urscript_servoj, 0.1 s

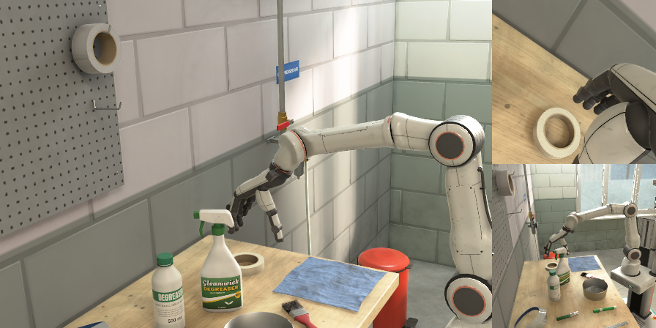R joints 34 4 99 -11 47 -14, 574 -311 131, -2 2 -100, 84 -54 -2, 134, tips 21 -11 176, 30 144 178, 6 144 178, -18 145 173, -40 144 148. Torso joints 413. Camera 536 1287 798, 3 -96 -28, -100 -2 -4
servoj([0.5868, 0.0718, 1.7346, -0.1917, 0.8282, -0.2494])
rq_move(5)
set_thumb([0.021, -0.011, 0.176])
set_index([0.030, 0.144, 0.178])
set_middle([0.006, 0.144, 0.178])
set_ring([-0.018, 0.145, 0.173])
set_little([-0.040, 0.144, 0.148])
set_torso([0.413])

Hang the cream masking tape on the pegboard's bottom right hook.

servoj([0.5998, 0.1569, 1.7197, -0.1559, 0.7309, -0.2446])
set_index([0.030, 0.143, 0.178])
